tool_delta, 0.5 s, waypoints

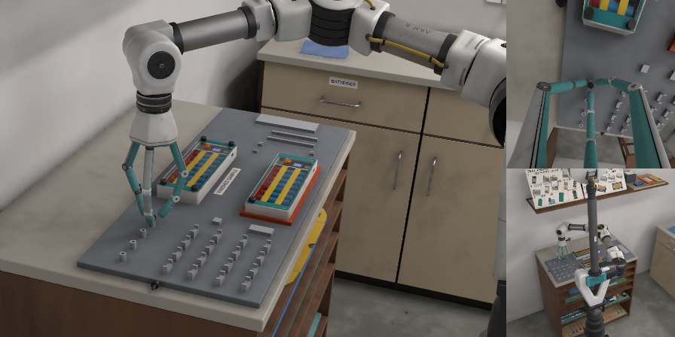R -134 717 1288, 0 100 0, 83 0 -56, 21, tips 0 -17 200, 15 9 200, -14 9 199. Base. Camera 757, 3 43 90, 100 -7 0

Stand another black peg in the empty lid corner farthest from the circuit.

R499499504501500500496t500503500i497498500m502499500 B500500500
